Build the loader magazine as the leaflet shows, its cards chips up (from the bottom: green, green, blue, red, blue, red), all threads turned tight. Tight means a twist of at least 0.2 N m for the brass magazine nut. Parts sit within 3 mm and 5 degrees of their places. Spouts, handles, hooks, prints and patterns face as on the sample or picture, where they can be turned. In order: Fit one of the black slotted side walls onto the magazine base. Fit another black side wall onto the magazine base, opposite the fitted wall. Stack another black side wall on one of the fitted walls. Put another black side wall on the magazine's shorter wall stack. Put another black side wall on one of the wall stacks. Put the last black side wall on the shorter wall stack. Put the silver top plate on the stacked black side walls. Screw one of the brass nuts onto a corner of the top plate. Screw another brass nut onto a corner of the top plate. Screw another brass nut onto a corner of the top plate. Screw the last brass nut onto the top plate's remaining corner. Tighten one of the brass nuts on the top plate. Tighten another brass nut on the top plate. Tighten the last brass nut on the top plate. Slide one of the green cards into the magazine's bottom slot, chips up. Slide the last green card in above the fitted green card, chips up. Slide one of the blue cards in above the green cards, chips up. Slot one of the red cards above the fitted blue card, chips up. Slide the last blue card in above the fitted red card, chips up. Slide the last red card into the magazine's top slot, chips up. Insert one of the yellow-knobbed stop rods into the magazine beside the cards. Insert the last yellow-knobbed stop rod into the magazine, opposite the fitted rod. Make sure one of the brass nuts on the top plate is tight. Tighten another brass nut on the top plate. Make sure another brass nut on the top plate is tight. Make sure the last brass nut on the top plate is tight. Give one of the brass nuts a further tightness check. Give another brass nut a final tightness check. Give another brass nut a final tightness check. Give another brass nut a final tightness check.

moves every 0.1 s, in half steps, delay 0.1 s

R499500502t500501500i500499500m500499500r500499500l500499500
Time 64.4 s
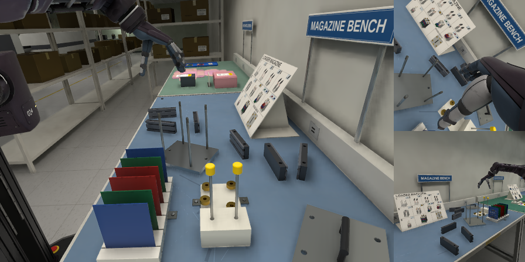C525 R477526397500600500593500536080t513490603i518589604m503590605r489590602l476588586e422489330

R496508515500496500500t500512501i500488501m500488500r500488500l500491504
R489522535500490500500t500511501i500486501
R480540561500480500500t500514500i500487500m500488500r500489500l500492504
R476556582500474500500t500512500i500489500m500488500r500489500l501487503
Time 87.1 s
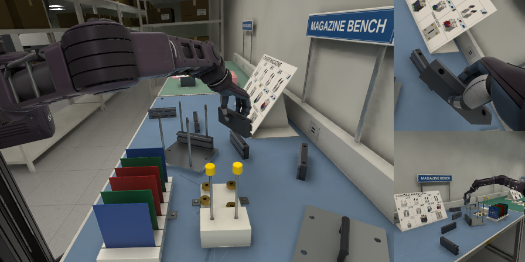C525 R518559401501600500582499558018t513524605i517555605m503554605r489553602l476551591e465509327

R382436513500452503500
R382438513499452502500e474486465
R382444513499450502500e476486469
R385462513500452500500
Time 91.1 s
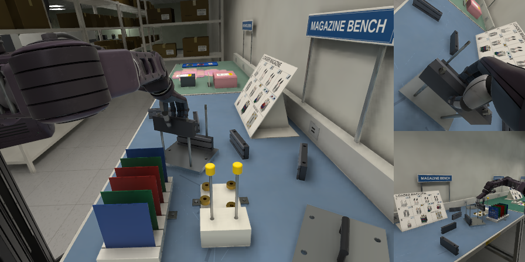C525 R478569405499600500539500592018t512524605i518555606m503554605r490553602l476551592e460515318

R499582502
R499580502
R497576500e511524515
R497572500
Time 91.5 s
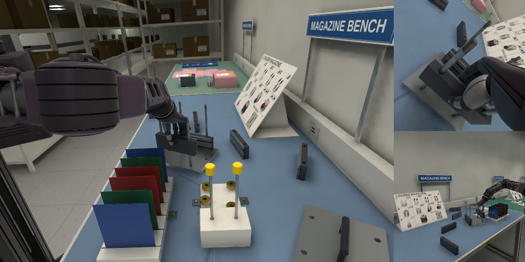C525 R478585404500600499539501592018t512524605i518555606m503554605r490553602l476551592e463521320

R499554502
R499534502
R499514502
R497504500l499499500
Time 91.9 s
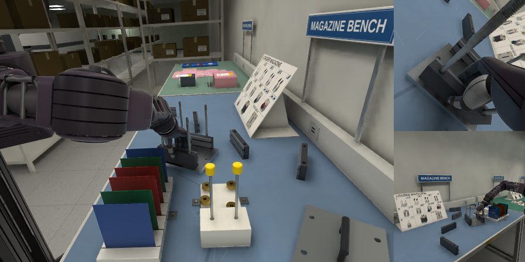C525 R478593405500600500539500592018t512524605i518555606m503554605r490553602l476551592e464524321

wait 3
R499500502t500504499i500498499
Rt499500500i500499500m500500501r500501500
Rt500498500i500502500m500502500r500502500l500502500
Rt500496500i500504500m500505500r500505500l499504500
Rt500492500i500509500m500508500r500510500l500511500
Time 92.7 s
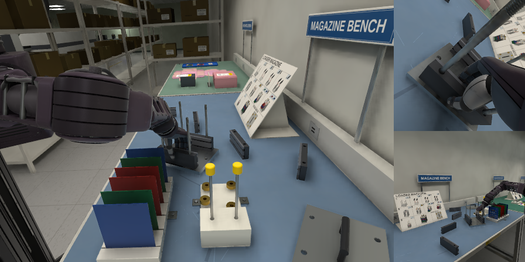C525 R478593404500600500539500592022t512521605i518557606m503556606r490555602l475553592e464524321

Ri500507500m500507500l501511500
Rt500496500i500504500l501510500
Rl501505500
Rl501502500
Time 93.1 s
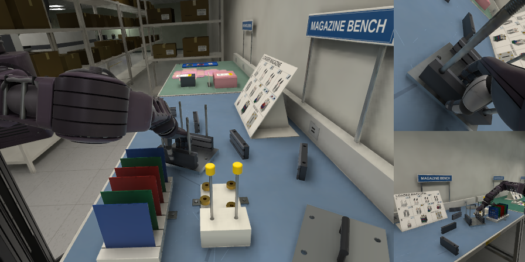C525 R478593404500600500539501592035t512515605i518564606m503563606r490563602l476565592e464524321

hold
Rt500501500
hold
R499484502
R499456502
R499422502
R499392502
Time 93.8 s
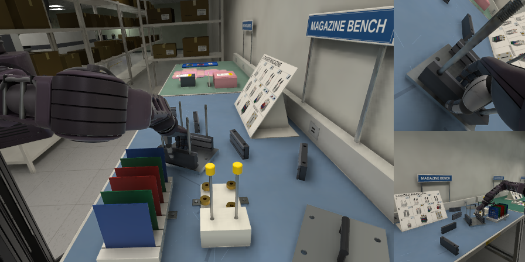C525 R479588405500600500539500592035t512516605i518564606m503563606r490564602l477565592e463521320

R497374503
R497364503e482450487
R500368516499504502500e490444505
R504378535499512502500e503436531
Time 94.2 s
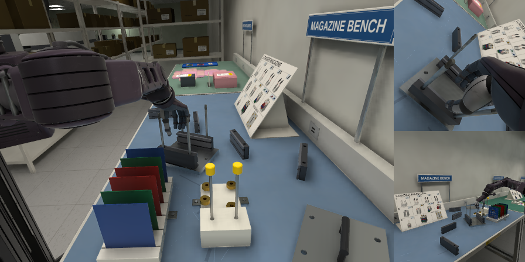C525 R479565405500600500539500592035t512516605i518564606m503563606r490564602l477565592e460512318

R512410570500524500500
R520450603500534500500
R526484627500542500500
R527502638500546500500
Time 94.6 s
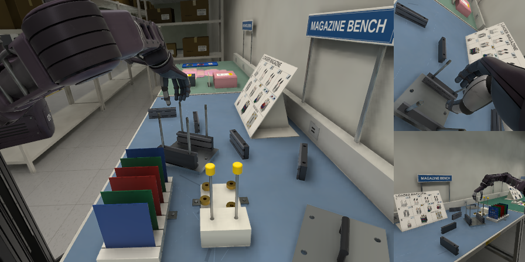C525 R481550418499600499553501585035t512516605i518564606m503563606r490564602l477565592e465500335

R527514638501548498500e523466658
R527528633500548497500
R525546628500550497500
R525562623501550498500
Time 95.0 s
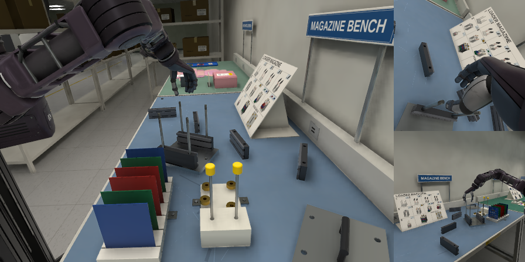C525 R487553444499600499577502564035t512516605i518564606m503563606r490564602l477565592e468496366

R523574616501548498500
R522584610501548498500
R520586603500546497500
R520588603501544496500
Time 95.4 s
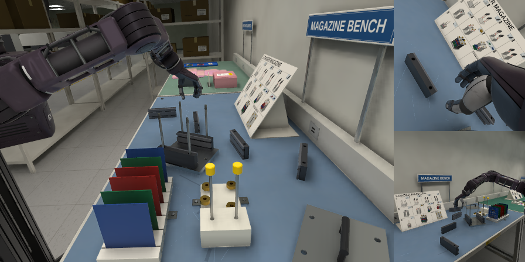C525 R491566465498600499593502537035t512516605i518564606m503563606r490564602l477565592e465506394

R516578592501538496500e447598622
R514566577501532496500e442604606
R510544547501524498500e453582568
R506526521
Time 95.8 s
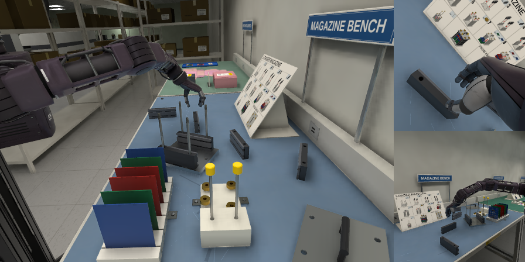C525 R494579482500600500599501514035t512516605i518564606m503563606r490564602l477565592e455524414

hold
hold
hold
R498500499
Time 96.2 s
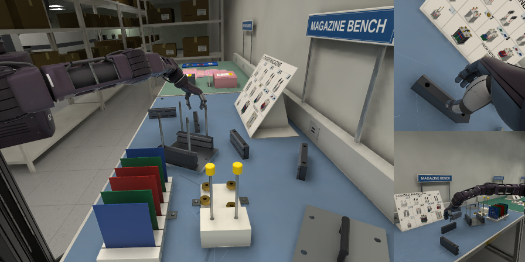C525 R495582483500600500599500511035t512516605i518564606m503563606r490564602l477565592e454526415

hold
R498508499
R498524499498500499500e500522503
R497544497
R497558497e497556503
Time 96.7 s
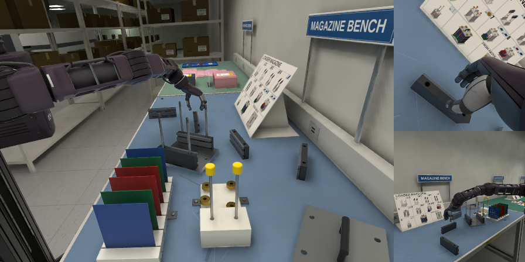C525 R495584483500600500599500511035t512516605i518564606m503563606r490564602l477565592e453529415

R498560499e494560500
R498554499e492556501
R497538500e492538501
R497518500
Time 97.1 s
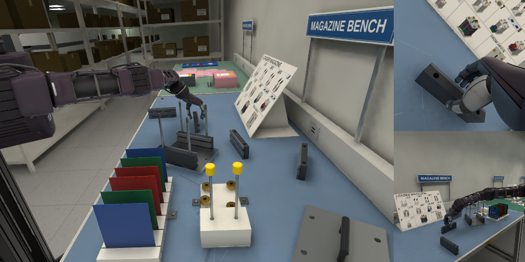C525 R495595483500600499599500511035t512516605i518564606m503563606r490564602l477565592e452539416

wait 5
R498498499
hold
hold
hold
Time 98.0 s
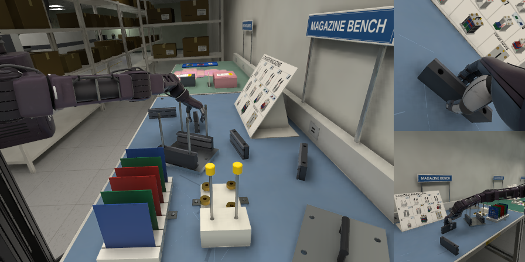C525 R495596483500600499599500511035t512516605i518564606m503563606r490564602l477565592e452539416

Rt500506500i500494500m500494500r500494500l500496500
hold
Rt500506500i500494500m500494500r500494500l500496500
Rt500506500i500494500m500494500r500494500l500496500
Ri500494500m500494500r500494500l500495500
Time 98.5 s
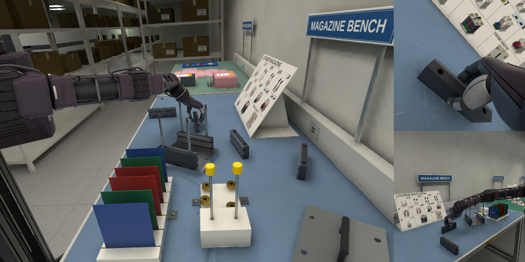C525 R495596483500600499599500511021t512522605i518556606m503556606r490556603l477560592e452539416

Rt500500499i500494500m500494500r500494500l500495500
Rt500505499i500497499m500499499r500494500l500491500
Rt501511497i500496498r500496500
Rm501500499r500498499
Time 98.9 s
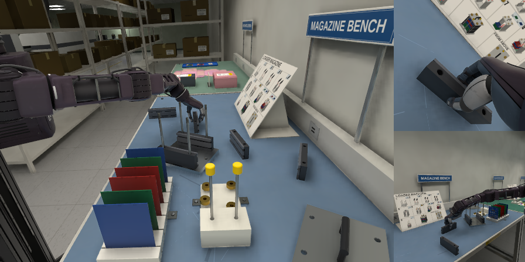C525 R495596483500600499599500511018t513522605i518553606m503553605r490551603l477551592e452539416

Rm501499499r500498499
hold
Rt499509498
hold
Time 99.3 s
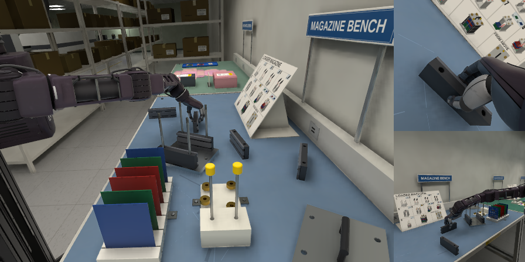C525 R495597483500600499599500511018t513523605i518555605m504554605r489551603l477550592e452539416

R498496499
R498476499
R497452497500498500500
R495418490500494500500
R492396478500490500500
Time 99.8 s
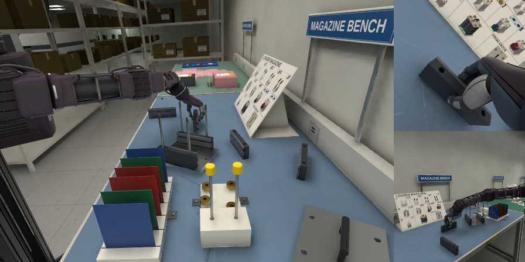C525 R495591483500600499599500512018t513523605i518554605m504554605r489551603l477550592e455535413

R490382453501478498500
R484386429500468500500e561378397
R480392409500458500500e549356379
R477398400499456502500e532366375
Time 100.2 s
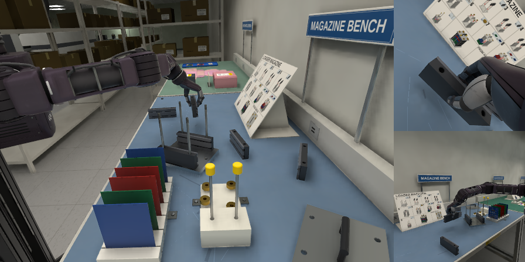C525 R493571474501600500596499527018t513523605i518554605m504554605r489551603l477550592e466514396

R476404398499456502500e524410369
R477406400499454502500
R477414394499452502500
R473426386497450500500
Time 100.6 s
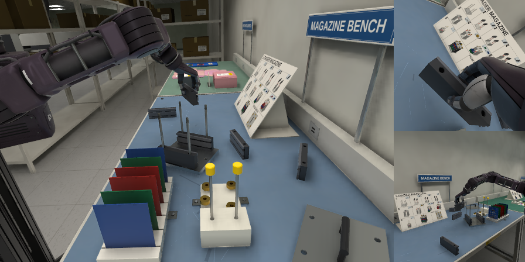C525 R489553455501600500584499554018t513523605i518554605m504554605r489551603l477550592e470500370

R473444377497452500500
R471462371499450502500
R470484368499452502500t498509498
R470498368499452502500
